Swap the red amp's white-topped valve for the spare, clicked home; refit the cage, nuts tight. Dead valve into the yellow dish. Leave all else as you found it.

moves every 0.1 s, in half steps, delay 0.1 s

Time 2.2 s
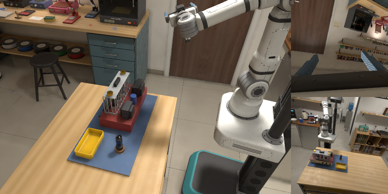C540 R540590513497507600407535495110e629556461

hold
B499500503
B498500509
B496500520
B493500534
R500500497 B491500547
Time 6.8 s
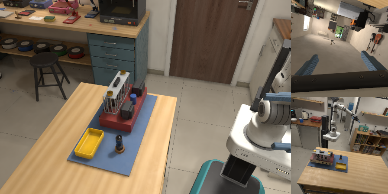C540 R569589337401507515489535407110e637556415

R499500504 B506510436
R499500502 B508510424
B510509411
R497500500 B511509399
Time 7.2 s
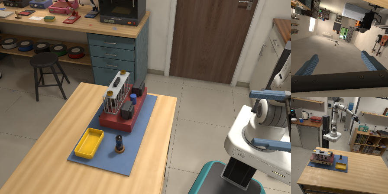C540 R559590340403508523481535408110e634556413

R499500502 B512508387
R496500502500502500500 B512508378
B513506371
B515504366
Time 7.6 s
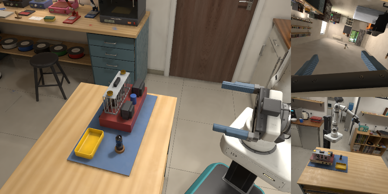C540 R542590352409508540465535413110e628556410

B515504359
R502500501 B516502356
B519499355
B519499357
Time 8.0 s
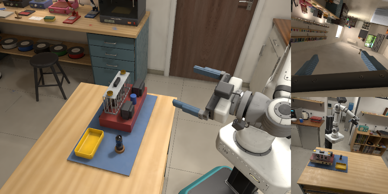C540 R522589375423507563443535426110e618556409

B516501359
B518497365
B521493379
B518498387
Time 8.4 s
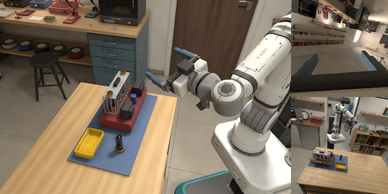C540 R511589400441507580426535442110e613556409

B517497391
B519491405
B515494413
B512495420
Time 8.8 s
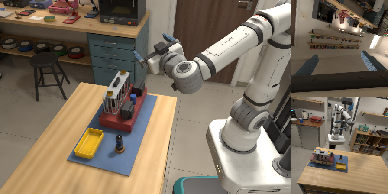C540 R502590429461508592415535461110e606556411

R511494486 B513490437
B511490448
B507492458
R509494484502498501500 B506490469
